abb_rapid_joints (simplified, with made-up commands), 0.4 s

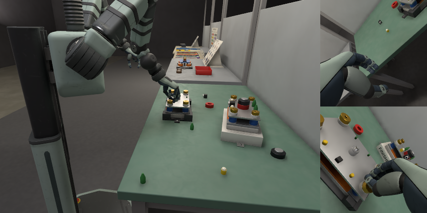R joints 138 -6 48 131 58 8 56, 416 -83 939, 1 0 -100, 92 -38 1, 0, tips 25 44 97, 19 51 104, 5 54 105, -8 35 49. L joints 163 15 -55 128 -43 -14 -59, 375 390 1015, 0 -1 -100, -94 34 0, 37, tips 12 -15 105, 20 -64 105, 5 -64 105, -8 -34 55. Torso joints 723. Base. Camera 53 -863 1248, 34 86 -37, 93 -37 1
T_ROB_R: MoveAbsJ [138.1,-6.0,47.7,130.9,58.3,8.0,56.3], v10, fine, tool0;
T_ROB_R: g_MoveTo 0.0;
T_ROB_R: Set_thumb [24.7,43.8,97.0];
T_ROB_R: Set_index [19.4,51.1,104.2];
T_ROB_R: Set_middle [5.3,53.7,104.7];
T_ROB_R: Set_ring [-8.1,35.3,49.1];
T_ROB_L: MoveAbsJ [163.1,15.5,-54.8,127.7,-43.0,-14.2,-58.7], v10, fine, tool0;
T_ROB_L: g_MoveTo 37.2;
T_ROB_L: Set_thumb [12.2,-14.5,104.5];
T_ROB_L: Set_index [19.5,-64.3,105.0];
T_ROB_L: Set_middle [4.8,-64.4,105.4];
T_ROB_L: Set_ring [-8.3,-33.7,55.0];
Set_torso [722.7];
Set_base [0.0,0.0,0.0];

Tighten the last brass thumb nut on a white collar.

T_ROB_R: MoveAbsJ [138.1,-5.4,47.5,132.2,57.9,8.8,56.1], v30, fine, tool0;
T_ROB_R: g_MoveTo 47.8;
T_ROB_R: Set_thumb [6.7,0.9,102.8];
T_ROB_R: Set_index [20.3,63.7,105.0];
T_ROB_R: Set_middle [5.2,63.9,105.2];
T_ROB_R: Set_ring [-8.2,33.8,54.9];
T_ROB_L: MoveAbsJ [162.8,15.5,-54.4,127.3,-42.8,-14.1,-58.3], v20, fine, tool0;
T_ROB_L: Set_thumb [12.3,-14.2,104.6];
T_ROB_L: Set_index [19.5,-64.4,105.0];
T_ROB_L: Set_ring [-8.3,-33.7,54.4];
Set_base [-0.6,0.0,0.0];
